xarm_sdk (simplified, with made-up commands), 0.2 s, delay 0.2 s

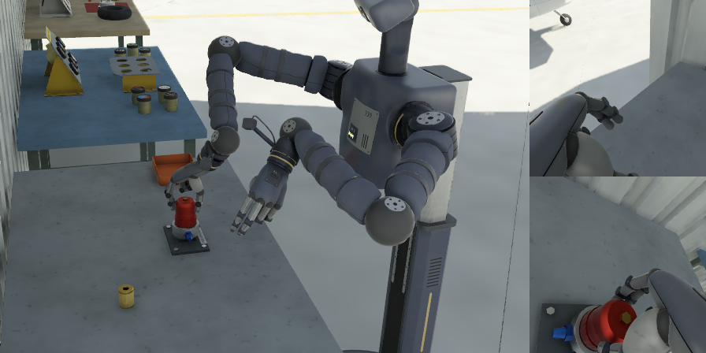R 539 -160 103, 0 1 -100, 80 -60 -1, 45, tips 15 17 124, 23 77 125, 5 77 125, -10 41 57, -21 41 52. L 517 192 240, 40 -22 -89, -49 -87 0, 64, tips 15 -7 125, 24 -87 126, 6 -86 125, -10 -40 66, -21 -39 60. Base. Camera 1006 1441 962, -36 -83 -42, -92 38 4
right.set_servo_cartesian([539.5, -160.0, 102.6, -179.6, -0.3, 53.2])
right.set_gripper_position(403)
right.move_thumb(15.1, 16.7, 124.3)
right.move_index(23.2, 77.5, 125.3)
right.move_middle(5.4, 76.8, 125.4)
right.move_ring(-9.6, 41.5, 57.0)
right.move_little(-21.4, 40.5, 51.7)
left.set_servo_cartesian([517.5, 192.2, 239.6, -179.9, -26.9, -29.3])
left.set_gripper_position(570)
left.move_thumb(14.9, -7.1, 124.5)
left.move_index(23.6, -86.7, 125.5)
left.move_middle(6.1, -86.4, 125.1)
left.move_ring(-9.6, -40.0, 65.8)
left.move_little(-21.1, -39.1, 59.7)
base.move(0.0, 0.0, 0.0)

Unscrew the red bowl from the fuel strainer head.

right.set_servo_cartesian([539.1, -159.4, 103.6, -179.9, -0.4, 103.1])
right.set_gripper_position(267)
right.move_thumb(18.1, 49.6, 115.3)
right.move_index(22.6, 60.4, 122.5)
right.move_middle(5.7, 59.8, 120.4)
right.move_ring(-10.6, 42.5, 56.0)
right.move_little(-21.7, 42.2, 51.0)
left.set_servo_cartesian([517.7, 192.3, 239.1, -179.9, -26.9, -29.3])
left.set_gripper_position(571)
left.move_thumb(15.2, -7.5, 124.3)
left.move_index(23.6, -86.9, 125.5)
left.move_middle(6.0, -86.8, 125.7)
left.move_ring(-9.7, -40.0, 65.5)
left.move_little(-20.9, -39.1, 59.8)
